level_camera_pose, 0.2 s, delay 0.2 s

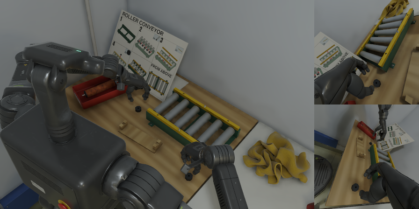R 133 937 575, 0 100 1, -43 0 90, 42, tips 15 18 124, 24 75 125, 7 75 125, -10 40 66, -22 39 60. L -72 937 916, 0 100 0, -95 0 -32, 42, tips 15 -18 124, 24 -75 126, 6 -75 126, -10 -40 67, -22 -39 59. Base. Camera 1026, 1 73 68, 100 -1 0
R533734394500600501457500590042t500500500i500500500m500500500r500500500l500500500 L482734479500600500405500468042t500500500i500500500m500500500r500500500l500500500 B500500500

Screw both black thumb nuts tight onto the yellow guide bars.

R533742393500600500454500589042 L481742480500600500405500470042l501500500
